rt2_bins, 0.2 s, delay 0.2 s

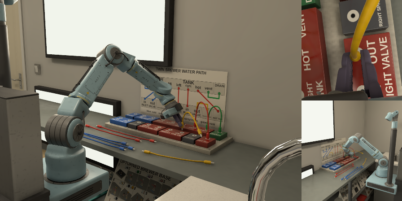R 619 -178 89, 1 -61 -79, -100 -1 0, 12. Base. Camera -575 -856 474, 79 58 -19, 59 -81 2

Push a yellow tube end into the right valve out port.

0 127 128 124 126 128 128 254 128 128 128
